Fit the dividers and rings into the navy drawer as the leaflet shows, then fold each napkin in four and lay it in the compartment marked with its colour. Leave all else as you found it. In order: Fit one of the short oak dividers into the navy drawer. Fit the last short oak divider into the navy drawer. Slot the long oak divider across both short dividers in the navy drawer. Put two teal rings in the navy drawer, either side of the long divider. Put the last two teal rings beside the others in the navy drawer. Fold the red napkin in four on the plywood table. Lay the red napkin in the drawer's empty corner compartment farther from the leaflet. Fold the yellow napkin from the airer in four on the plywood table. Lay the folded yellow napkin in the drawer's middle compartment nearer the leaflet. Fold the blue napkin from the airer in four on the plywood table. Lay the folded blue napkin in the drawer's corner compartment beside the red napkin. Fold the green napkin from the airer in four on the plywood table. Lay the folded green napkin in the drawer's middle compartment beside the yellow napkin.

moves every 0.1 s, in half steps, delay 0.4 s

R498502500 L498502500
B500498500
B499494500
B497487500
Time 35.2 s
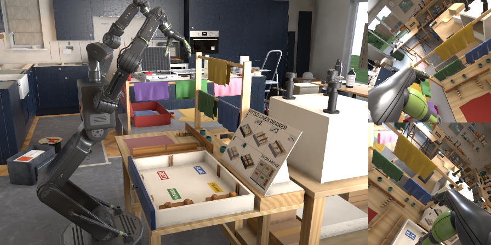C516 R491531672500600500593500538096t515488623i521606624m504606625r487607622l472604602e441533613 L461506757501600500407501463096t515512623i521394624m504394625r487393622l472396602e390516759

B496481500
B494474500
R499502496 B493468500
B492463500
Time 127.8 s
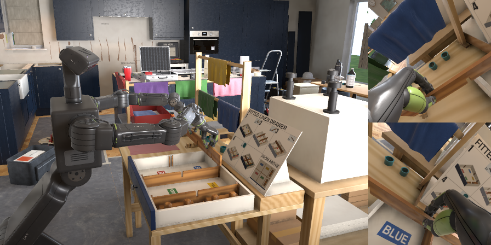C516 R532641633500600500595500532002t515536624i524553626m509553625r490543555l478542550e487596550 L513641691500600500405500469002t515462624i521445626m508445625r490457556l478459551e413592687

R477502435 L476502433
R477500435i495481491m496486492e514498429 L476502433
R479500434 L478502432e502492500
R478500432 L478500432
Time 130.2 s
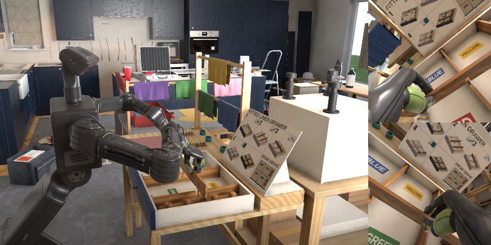C516 R511644567500600500595500532002t514536624i524553626m502553625r490543555l478542550e487600482 L492644625500600500405500469002t513462624i519445626m507445625r490457556l478459551e423595680

Lm498515492
hold
R496498503t503533484i494479489m500486492
L498502500
Rm499487493
R498500500
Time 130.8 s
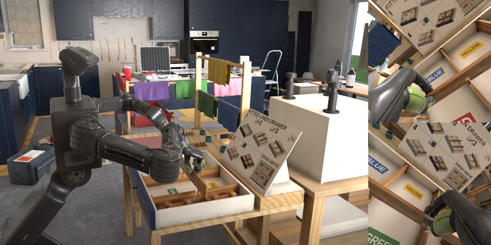C516 R511644567500600500595500532002t515536624i525553626m505553625r490543555l478542550e487600482 L492644625500600500405500469002t513462624i519445626m507445625r490457556l478459551e423595680

hold
R498502498t505533484m502485491
R498504498
R498508498 L498504500
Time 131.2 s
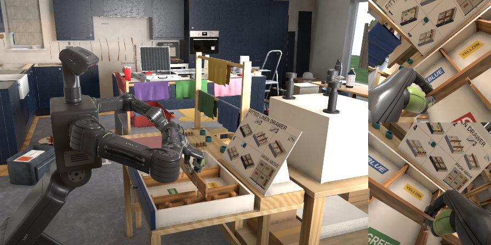C516 R511644567500600500595500532002t513536624i523553626m503553625r490543555l478542550e487600482 L492644625500600500405500469002t513462624i519445626m507445625r490457556l478459551e423595680

R498510500m500487493 L500506500
R498512500 L500508500
R498512500 L500510500
R498510500m498489494 L498510500
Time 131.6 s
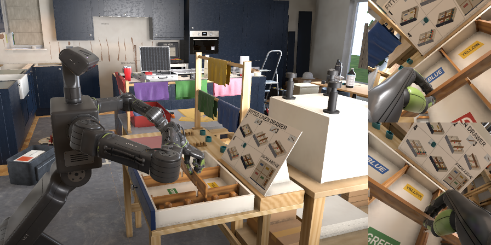C516 R511645567500600500595500532002t514536624i523553626m506553625r490543555l478542550e487600482 L492645625500600500405500469002t513462624i519445626m507445625r490457556l478459551e423595680

R498510500 L498510500
R498510498 L498512500
R498512498 L498512498
R498512500 L498512498e500500500
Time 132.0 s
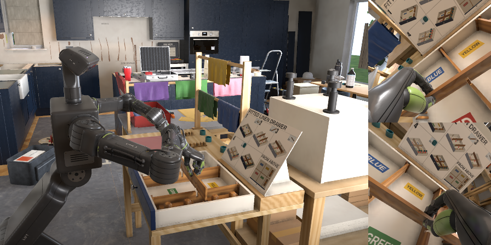C516 R511647567500600500595500531002t514536624i523553626m508553625r490543555l478542550e486602482 L492646625500600500405500469002t513462624i519445625m507445625r490457556l478459551e423596680

R498512500 L498510500e500496500
R498510500 L498512500
R498510500 L498512500
R498510500 L498510500
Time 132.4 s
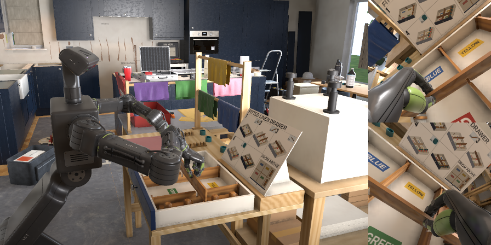C516 R511649567500600500595500531002t514536624i523553626m508553625r490543555l478542550e486603482 L492649625500600500405500469002t513462624i519445626m507445625r490457556l478459551e423597680

R498510500 L498510500
R498508500 L498508500
hold
hold
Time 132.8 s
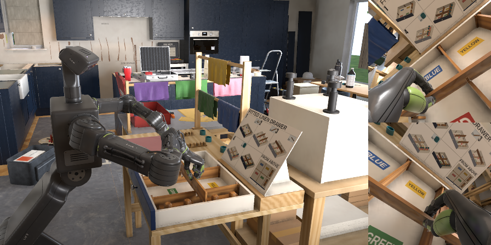C516 R511651567500600500595500531002t514536624i523553626m508553625r490543555l478542550e486603482 L492651625500600500405500469002t513462624i519445626m507445625r490457556l478459551e423598680

hold
R498504498 L498506498
R498510498t505533484i495480490m497488494 L498510498
R498512500 L498514500
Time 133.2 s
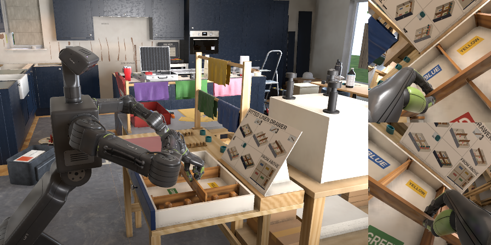C516 R511653567500600500595500531002t514536624i523553626m508553625r490543555l478542550e486604482 L492652625500600500405500469002t513462624i519445626m507445625r490457556l478459551e423598680

R498512500 L498514500
R498514500m499487493 L498514500
R498514500 L498514500
R498514500 L498514500
R498514500 L498514500
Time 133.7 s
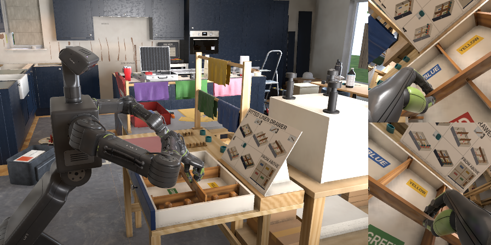C516 R511654567500600500595500531002t514536624i525553626m506554625r490543555l478542550e486605482 L492654625500600500405500469002t513462624i519445626m507445625r490457556l478459551e423599680

R498516500 L498516498
R498514500 L498514498t505468485m498516491
R498514500 L498514500
R498514500 L498514500
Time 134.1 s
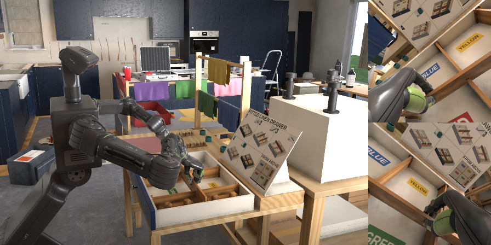C516 R511657567500600500595500531002t515536624i525553626m507553625r490543555l478542550e485606482 L492656625500600500405500469002t513462624i519445626m507445625r490457556l478459551e423601680

R498514500 L498514500
R498512500 L498514498
R498512500 L498514500
R498512500 L498514500
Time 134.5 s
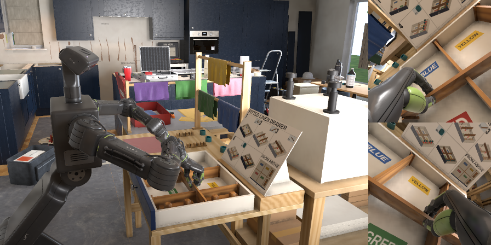C516 R511660567500600500595500531002t515536624i525553626m507553625r490543555l478542550e485608482 L492659625500600500405500469002t513462624i519445625m507445624r490457556l478459551e423603679

R498512500t506533484 L498510500
R498514500 L498512500
hold
hold
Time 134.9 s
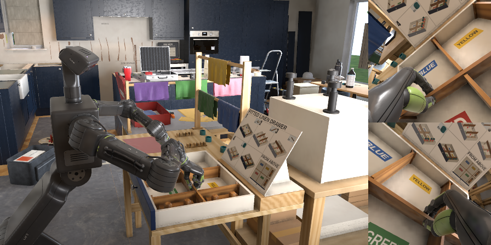C516 R511662567500600500595500531002t515536624i525553626m507553625r490543555l478542550e485609482 L492662625500600500405500469002t513462624i519446625m507445624r490457556l478459551e423604679

hold
R498510500 L498508498
R498506500 L498504498
R498504500 L498502500
R498502500 L498500500
hold
R498502500
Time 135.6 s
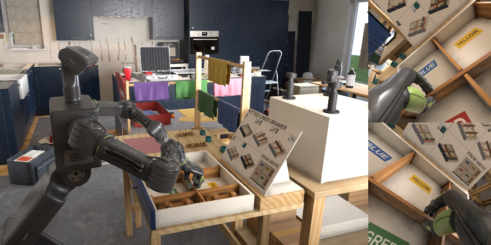C516 R511663567500600500595500531002t515536624i525553626m507553625r490543555l478542550e485609482 L492662625500600500405500469002t513462624i519446625m507445624r490457556l478459551e423604679

L498500498
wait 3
Rt503518494i496489496m499494497 Lt503483494i501511496m498508496
Rt501500500i500499500m500499500 Lt501500500i500501500m500501500
Rt500498500i500502500m500502500 Lt500502500i499498500m500498500
Rt500496500i501506501m500504500 Lt500504500i498496500m501496500
Rt500492499i501512499m500511499r500499502l500499501 Lt500510499i499490499m500490499r500501502l500501501
Rt500487499i500516500m500515500r500498506l501498505 Lt501513499i501487499m500488500r500503503l501503503
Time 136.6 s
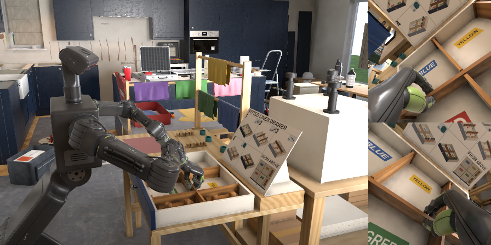C516 R511662567500600500595500531003t515535625i525553626m507554625r490543555l478542550e485609482 L492662625500600500405500469003t513463625i520445626m507445625r490457556l478459551e423604679

Rt500492500i499511499m499511501r500499504l500499504 Lt501509500i502490500r500502506l501502505
Rt500497500i498505500m499505501r500497504l501498504 Lt501504500m500496501r500501504l500501503
Rr500499505l500499504 Li503498501l500500502
Rl501499504 Lt501499500m499500500r500500502l500500502
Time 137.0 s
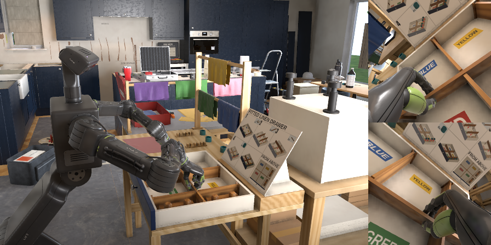C516 R511663567500600500595500532023t515527624i526564626m507564625r490542558l478541552e485609482 L492662625500600500405500469022t513472624i519436625m507435624r490459558l478460552e423604679

Rt500501500r500501503 Li502500500
Rr500500502l500500502 Lr500500502
Rl500500501 Lr500500502l501500502
Lr500500502
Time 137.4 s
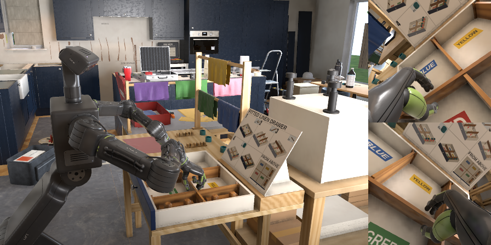C516 R511663567500600500595500532031t515523624i524570626m506569626r490540563l478539557e485609482 L492662625500600500405500469031t514477624i522431626m507431625r490460562l478461556e423604679

Lr500500502
R498496500t500488500i500511500m500512500 L498496500t500512500i500488500m500487500l500500501e502488502
R498484500t500486500i500514500m500514500e504486499 L498484500t500514500i500486500m500486500
R498470498 L498470500
R498460498 L498462500
